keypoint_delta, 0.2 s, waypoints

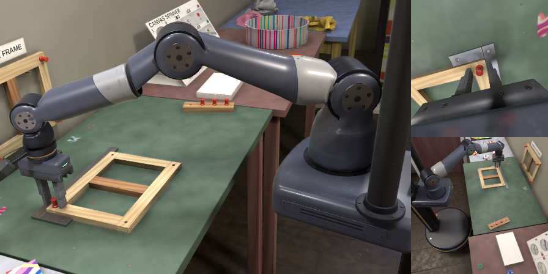R -383 583 816, 0 100 -1, -93 1 36, 32. Base. Camera 615, -3 47 88, 100 5 0

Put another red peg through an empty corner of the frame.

R499490500 B500500500
